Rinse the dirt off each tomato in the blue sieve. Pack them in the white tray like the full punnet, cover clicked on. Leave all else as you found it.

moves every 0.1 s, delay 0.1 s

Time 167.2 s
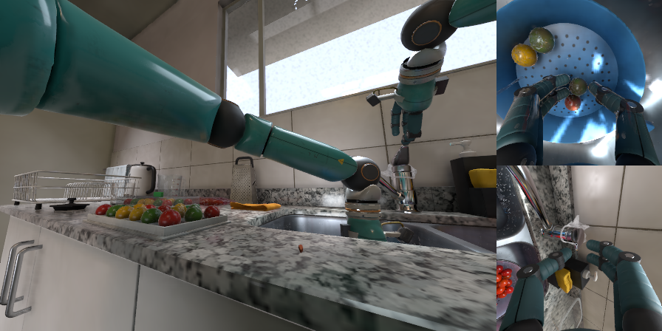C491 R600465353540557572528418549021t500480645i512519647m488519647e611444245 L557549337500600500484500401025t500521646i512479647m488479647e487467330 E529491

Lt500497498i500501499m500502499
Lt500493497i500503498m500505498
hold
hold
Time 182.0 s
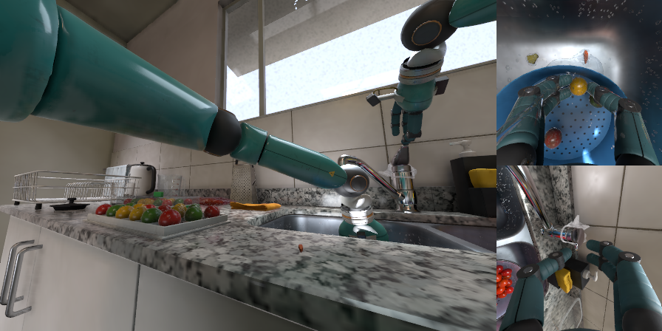C491 R600465353540557572528418549021t500480645i512519647m488519647e611444245 L570549353526595519584488446021t500519646i512482647m488481647e485471331 E529491

Li500505498m500506498
L500498500500500499500t500493498
L499488500500502496500
L497476502499504493500e481485507
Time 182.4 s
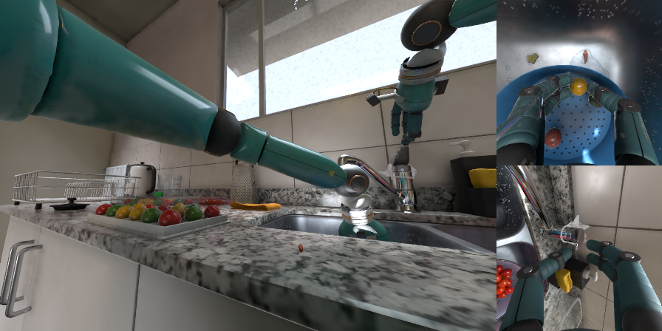C491 R600465353540557572528418549021t500480645i512519647m488519647e611444245 L570549353526595519583488446020t500519645i512483646m488482647e485471331 E529491

L490469508497506490500
L484469513496507489500
L481478515497505490500
L483487513498504493500
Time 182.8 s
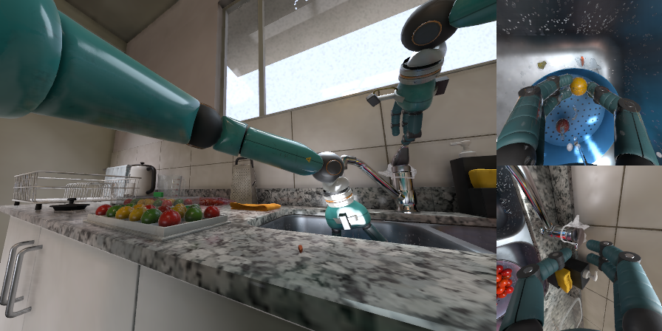C491 R600465353540557572528418549021t500480645i512519647m488519647e611444246 L565536357541590513576474440020t500519646i512483646m488482646e469466337 E529491

L490495507
hold
hold
hold
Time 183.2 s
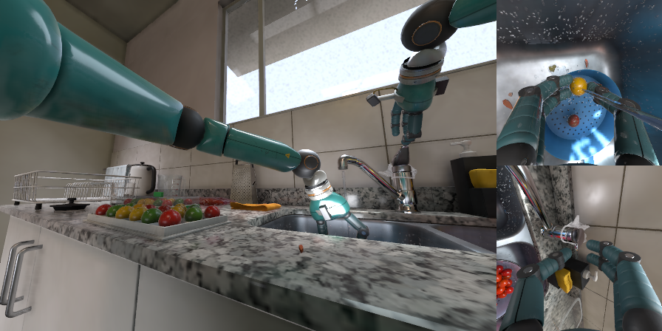C491 R600465353540557572528418549021t500480645i512519647m488519647e612444245 L562534359546588511573470438020t500519646i512483646m488482646e465466338 E529491

hold
hold
hold
L492492499500501501500
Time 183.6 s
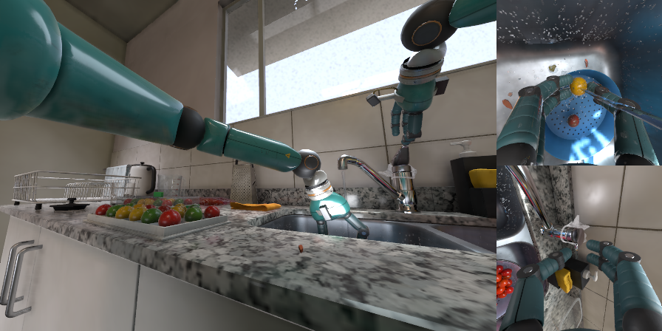C491 R600465353540557572528418549021t500480645i512519647m488519647e611444245 L562534359545588511573470438020t500519646i512483646m488482646e465466338 E529491

L483483498500503502500
L474474497500505504500
L468470495500506506500
L465466495500506506500
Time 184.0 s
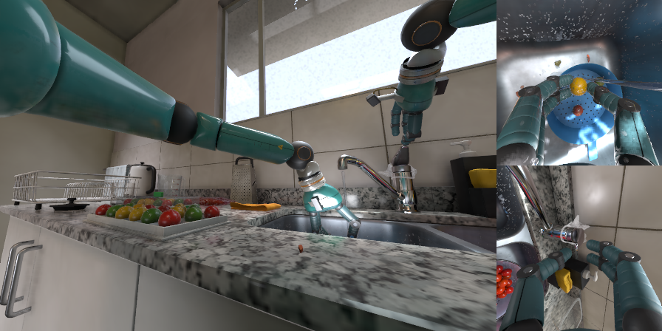C491 R600465353540557572528418549021t500480645i512519647m488519647e611444245 L556528359543590509571472435020t500519646i512483646m488482646e459462338 E529491

L464465495500506506500
L463465495500506506500
L463466495500507507500e475480493
L462468494500507507500
